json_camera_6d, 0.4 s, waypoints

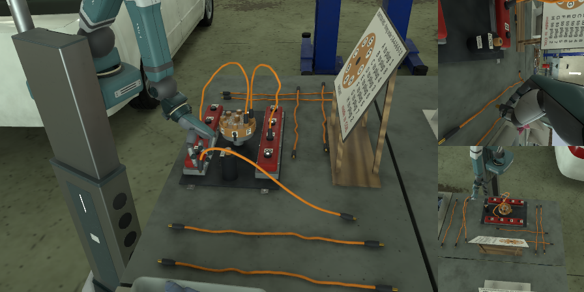R -51 47 1113, -3 99 -12, 99 4 11, 3, tips 18 34 124, 16 58 125, 7 45 62. Base. Camera 1660, -7 -83 -55
{"arm": {"position": [-0.051, 0.047, 1.113], "rotation": [-0.117, 0.119, 0.986, 0.993, 0.041, 0.113], "gripper": 0.003, "thumb": [0.018, 0.034, 0.124], "index": [0.016, 0.058, 0.125], "middle": [0.007, 0.045, 0.062]}, "base": [0.000, 0.000, 0.000]}

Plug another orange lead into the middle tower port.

{"arm": {"position": [-0.051, 0.046, 1.114], "rotation": [-0.116, 0.118, 0.986, 0.993, 0.040, 0.112], "gripper": 0.000, "thumb": [0.022, 0.065, 0.110], "index": [0.022, 0.029, 0.110], "middle": [0.007, 0.045, 0.063]}, "base": [-0.093, -0.009, 0.198]}
